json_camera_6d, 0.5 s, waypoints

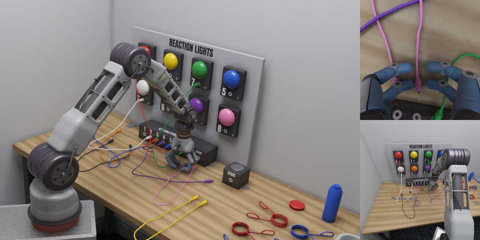R 4 204 1800, -7 92 39, -92 -21 34, 23, tips 18 -20 131, 18 19 131, -18 19 131, -18 -19 131. Base. Camera 893, 8 -92 -39
{"arm": {"position": [0.004, 0.204, 1.800], "rotation": [-0.395, 0.335, -0.855, -0.916, -0.215, 0.339], "gripper": 0.023, "thumb": [0.018, -0.020, 0.131], "index": [0.018, 0.019, 0.131], "middle": [-0.018, 0.019, 0.131], "ring": [-0.018, -0.019, 0.131]}, "base": [0.000, 0.000, 0.000]}

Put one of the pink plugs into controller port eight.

{"arm": {"position": [-0.002, 0.212, 1.806], "rotation": [-0.397, 0.338, -0.853, -0.915, -0.215, 0.341], "gripper": 0.023, "thumb": [0.018, -0.020, 0.131], "index": [0.018, 0.019, 0.131], "middle": [-0.018, 0.019, 0.131], "ring": [-0.018, -0.020, 0.131]}, "base": [0.000, 0.000, 0.000]}
